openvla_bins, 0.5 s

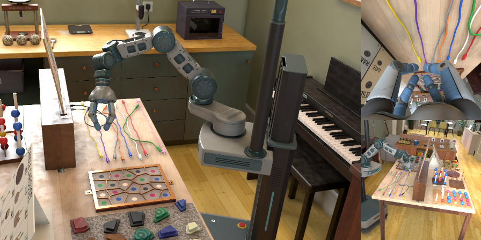R -312 24 1719, 0 100 -9, 79 -5 -61, 23, tips 0 -21 158, 21 0 158, 0 21 158, -21 0 157. Base. Camera 925, 7 -89 -45

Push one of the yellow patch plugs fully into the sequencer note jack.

128 162 96 139 86 109 36 128 128 128 128 128 128 128 128 128 128 128 128 128 128 128
